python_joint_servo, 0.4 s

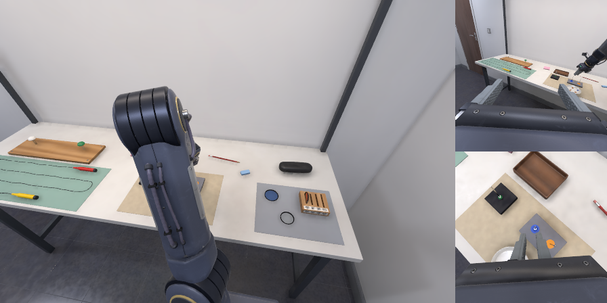R joints 9 14 -65 114 54 23 106, 265 -599 911, 35 -32 -88, -67 -74 0, 19. L joints -5 3 -2 137 98 50 34, 382 31 1104, 47 -87 -13, -88 -47 -1, 110. Torso joints 488. Camera -16 -84 1509, 12 -74 -66, -99 -16 0
right.servo_j([0.159, 0.246, -1.137, 1.988, 0.946, 0.410, 1.848])
right.gripper.move(0.019)
left.servo_j([-0.082, 0.050, -0.043, 2.394, 1.717, 0.873, 0.589])
left.gripper.move(0.110)
torso.move(0.488)

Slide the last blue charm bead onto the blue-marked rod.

right.servo_j([0.473, 0.218, -0.969, 1.965, 0.848, 0.833, 1.093])
left.servo_j([-0.082, 0.051, -0.043, 2.393, 1.718, 0.873, 0.590])
